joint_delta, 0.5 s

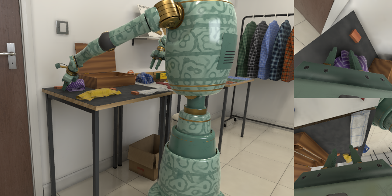R joints 65 54 -72 111 111 -77 -19, 438 -156 950, 2 50 -86, -100 0 -3, 40. L joints 69 27 -82 29 88 -34 -128, 711 374 827, 61 0 -79, 50 -77 39, 38. Torso joints 358. Base. Camera -597 1108 1094, 64 -74 -22, -75 -66 4

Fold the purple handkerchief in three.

L497491504486503504490488 B500500500
